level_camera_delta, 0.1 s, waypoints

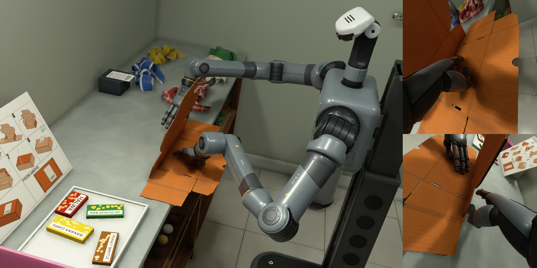R 22 879 1602, 8 99 12, -51 15 -85, 55, tips 34 76 99, 33 143 97, 6 153 101, -22 144 97. L 74 931 1306, -3 100 2, 45 3 -89, 48, tips 35 -82 91, 33 -142 97, 6 -150 104, -22 -144 97. Base. Camera 1723, 5 51 86, 99 -11 0

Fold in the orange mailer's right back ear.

R490511520500498500501t501499500i500501499r500500500 L504516493491501494503t500500500i500500500m500493492r500500499 B500500500
